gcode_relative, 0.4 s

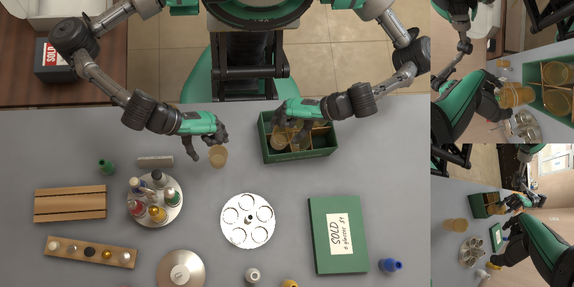R 493 -149 252, 50 29 -82, -50 86 0, 45, tips 15 6 125, 15 88 125, 6 44 74, -10 40 66, -22 40 59. L 439 42 183, 45 -38 -81, 64 77 0, 33, tips 15 -14 124, 15 -77 125, 6 -45 62, -10 -42 56, -22 -42 51. Base. Camera 758 -156 1182, -28 2 -96, 4 100 1

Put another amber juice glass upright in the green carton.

T2 G91 G1 X0.1 Y-0.2 Z-58.7 A0.2 B-0.3 C0.0 S17.6
